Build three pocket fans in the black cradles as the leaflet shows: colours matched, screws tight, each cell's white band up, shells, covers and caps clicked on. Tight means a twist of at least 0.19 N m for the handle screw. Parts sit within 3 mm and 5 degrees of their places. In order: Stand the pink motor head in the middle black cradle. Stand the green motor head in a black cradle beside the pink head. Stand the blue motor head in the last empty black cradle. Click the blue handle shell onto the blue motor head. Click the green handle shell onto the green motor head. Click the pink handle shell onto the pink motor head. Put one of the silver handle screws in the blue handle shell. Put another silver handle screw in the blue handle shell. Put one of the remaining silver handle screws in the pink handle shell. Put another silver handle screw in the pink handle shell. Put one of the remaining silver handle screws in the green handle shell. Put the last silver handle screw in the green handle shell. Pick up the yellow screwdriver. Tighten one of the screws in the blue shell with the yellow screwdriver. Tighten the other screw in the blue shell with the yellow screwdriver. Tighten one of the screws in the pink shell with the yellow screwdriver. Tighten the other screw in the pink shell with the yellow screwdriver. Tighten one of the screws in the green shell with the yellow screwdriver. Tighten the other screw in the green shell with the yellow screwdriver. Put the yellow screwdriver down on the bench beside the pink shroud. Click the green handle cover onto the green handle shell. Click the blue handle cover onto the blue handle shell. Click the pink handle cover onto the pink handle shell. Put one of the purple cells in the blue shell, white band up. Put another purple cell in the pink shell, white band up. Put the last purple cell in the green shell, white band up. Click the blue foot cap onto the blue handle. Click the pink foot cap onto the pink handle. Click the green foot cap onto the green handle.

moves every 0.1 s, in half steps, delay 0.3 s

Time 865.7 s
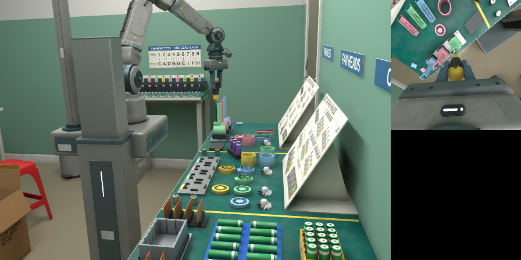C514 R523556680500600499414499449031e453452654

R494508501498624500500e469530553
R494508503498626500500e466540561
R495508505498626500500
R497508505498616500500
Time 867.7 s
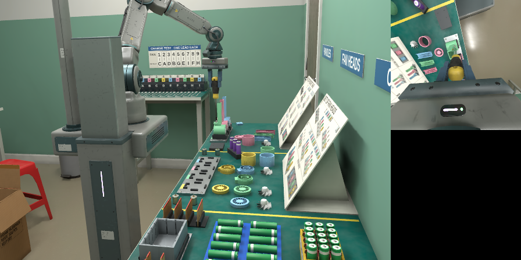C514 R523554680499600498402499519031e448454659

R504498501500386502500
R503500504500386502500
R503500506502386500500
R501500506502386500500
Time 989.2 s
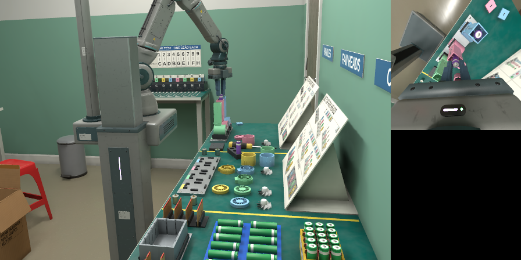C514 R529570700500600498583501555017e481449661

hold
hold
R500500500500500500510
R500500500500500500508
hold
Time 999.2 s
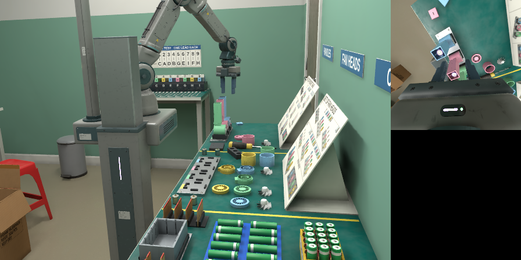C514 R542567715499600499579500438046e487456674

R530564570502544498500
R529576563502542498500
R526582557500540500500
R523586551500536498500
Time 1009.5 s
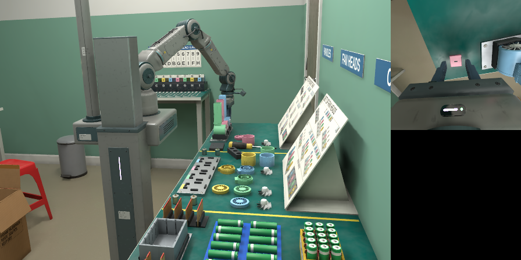C514 R541613749500600499469499405046e494491711

hold
hold
R500500500500500500460
R500500500500500500460
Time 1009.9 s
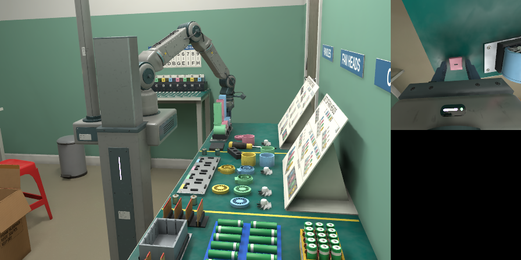C514 R541615749500600499469499405046e494493712

R500500500500500500462
hold
R500488498
R500466498
R500438500
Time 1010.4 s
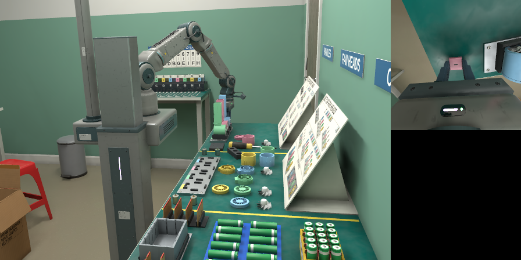C514 R541615749500600499469499405030e494493712

R500414500500498500500
R500394500500496500500
R500380500500496500500e475432463
R499374494500496500500
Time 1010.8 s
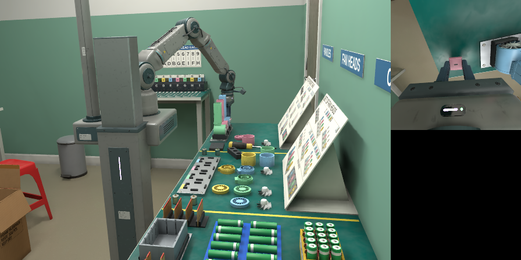C514 R542604749500600499469499405030e491485709

R496374484500494500500
R488386461498494500500
R482402432498494500500
R476432402500494502500
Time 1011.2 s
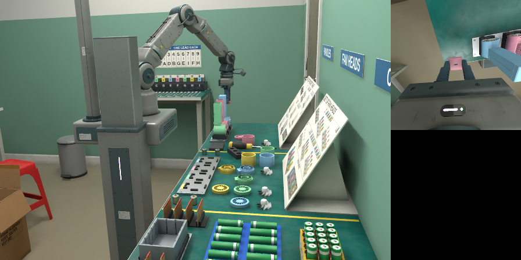C514 R541578748500600500473500404030e485470700

R472462385500494502500
R469486379498494500500
R469498381
R470502389498496500500
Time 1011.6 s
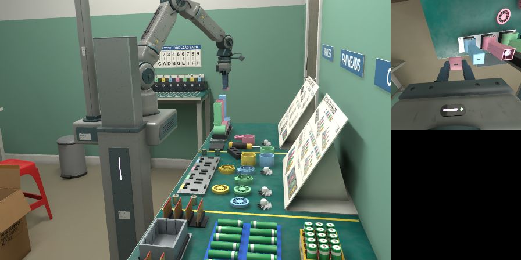C514 R537563729500600500477500403030e477456686

R474506403
R481514426500498502500
R487526451
R494526475
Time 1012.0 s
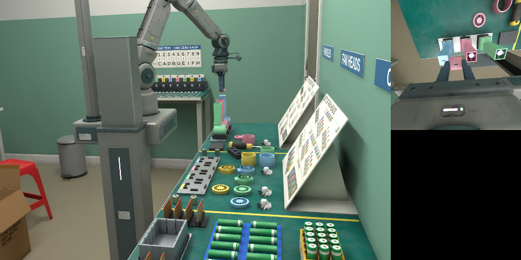C514 R530563706500600500480500402030e472448673

R499516490
hold
hold
hold
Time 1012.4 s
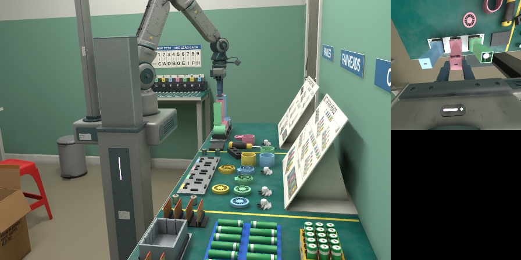C514 R529567700499600500480500402030e472448671

R498512502
R498524502498498500500
R500528502
R500524500500500500500
R500518498
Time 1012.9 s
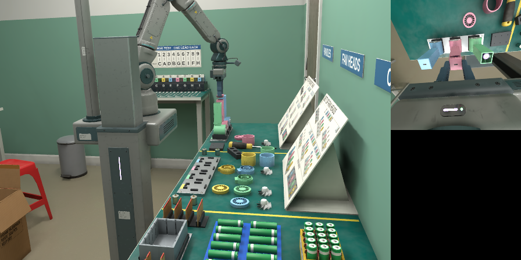C514 R528569700499600500480499402030e473449673

R500520500
hold
hold
R500512500
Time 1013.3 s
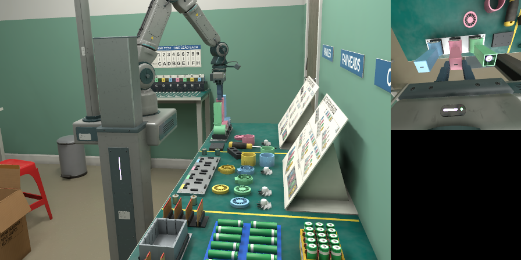C514 R528572700499600499481499402030e475449674

R500502500
R500498500
R500494500
R500492500
hold
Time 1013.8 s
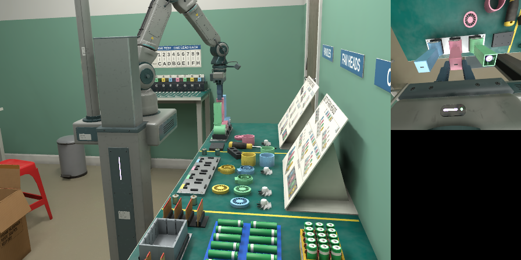C514 R529572700499600499481499402030e474449674

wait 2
R500502500
R500506500
hold
R500504500
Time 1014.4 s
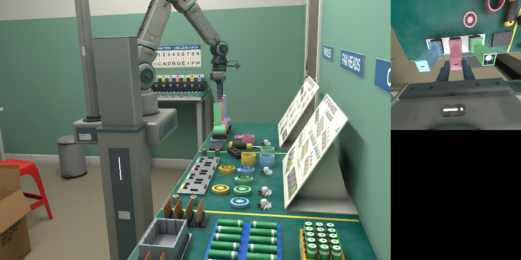C514 R529571700499600499481499402030e474449673

hold
hold
R500502500500500500512
hold
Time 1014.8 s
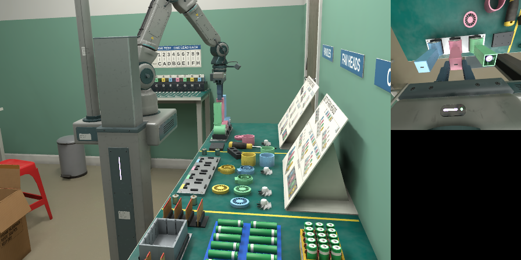C514 R529572700499600499481499402030e474449674

hold
hold
hold
hold
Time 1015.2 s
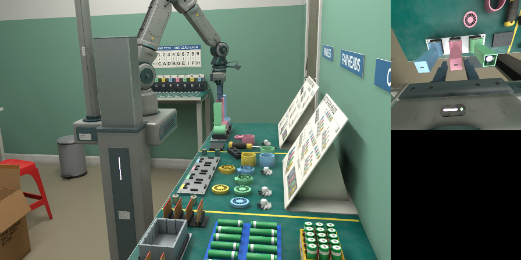C514 R529572700499600499481499402042e475449674

R500470500
R500440500
R500430498
R500444498
R500468500
hold
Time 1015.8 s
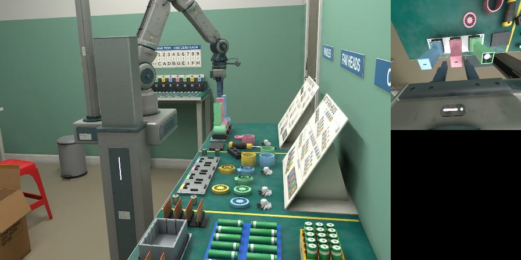C514 R528564700499600499481499402042e470446670

hold
hold
hold
hold
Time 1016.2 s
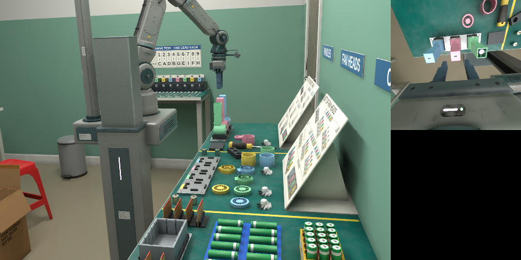C514 R528558700499600499481499402042e468445668

B496500500
B488500500
B479500500
B470500499
B462500499
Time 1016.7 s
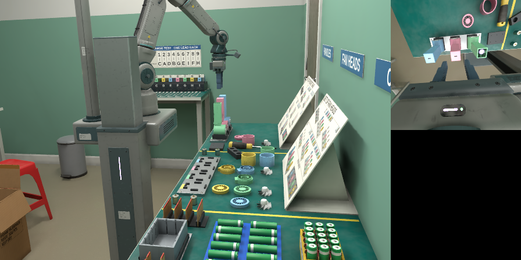C514 R528559699499600499481499402042e467445666

B455500499
B448500499
B442500499
B437500500
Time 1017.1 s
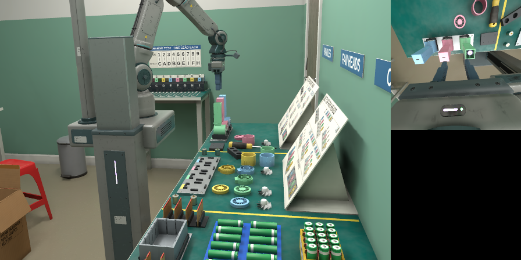C514 R526559686499600499481499402042e464445652

B433500500
B430500500
B428500500
B427500500
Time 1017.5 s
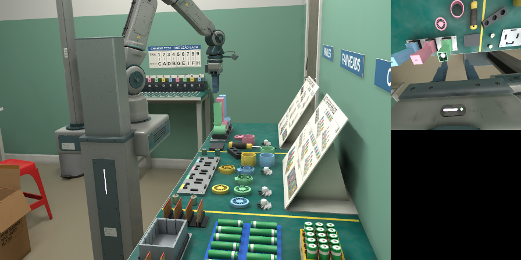C514 R521558662499600499481499402042e459445626

B426500500
B427500499
B430500499
B434500500
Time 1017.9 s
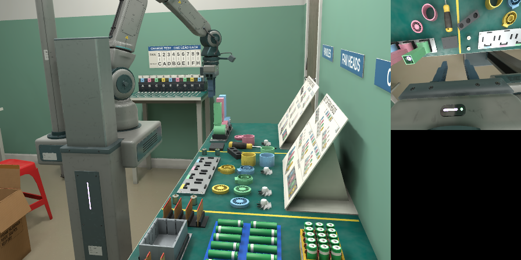C514 R515558632499600499481499402042e454445596

B438500500
B443500500
B449500500
B456500500
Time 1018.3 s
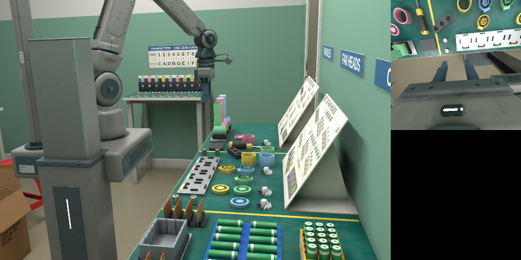C514 R509558604499600499481499402042e448445569

B463500500
B471500500
B480500500
B489500500
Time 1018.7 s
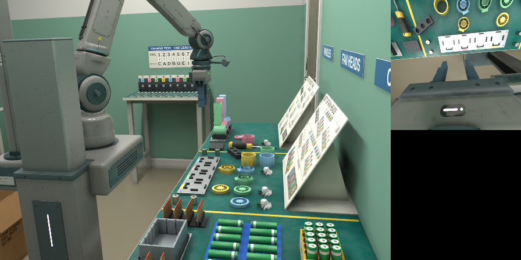C514 R505558583499600499481499402042e444445550

B496500498
B500500491
B501500479
R502500500 B500500466
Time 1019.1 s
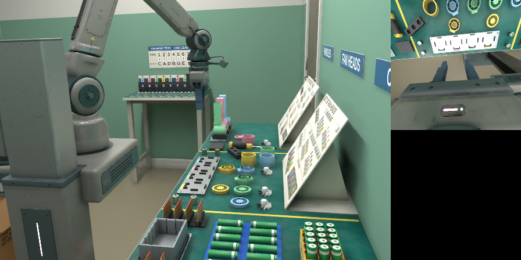C514 R504558576499600499480499402042e443445544

R502500498 B500500454
B500500445
R502500498 B500500436
B500500429
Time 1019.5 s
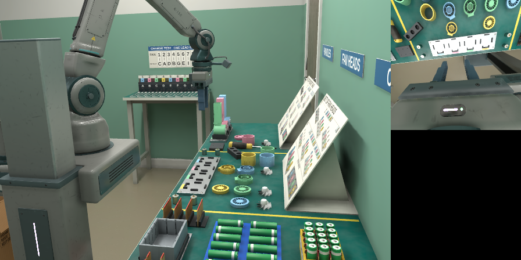C514 R509558570499600499474499403042e447445542

B500500423
B500500420
B500500418
B500500417
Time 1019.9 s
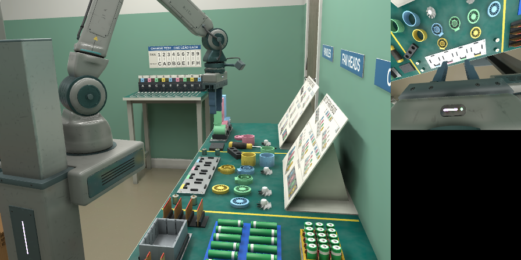C514 R519558551499600499456499410042e453445535

B500500418
B500500422
B500500428
B500500435
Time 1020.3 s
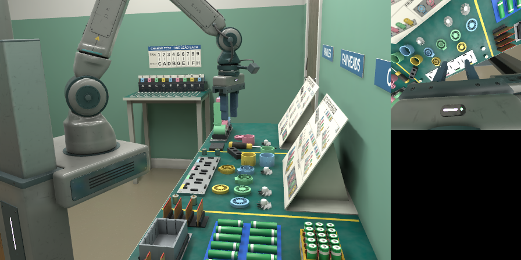C514 R527558525499600500436499423042e459445525

B500500444
B500500454
B500500465
R500500502 B500500476
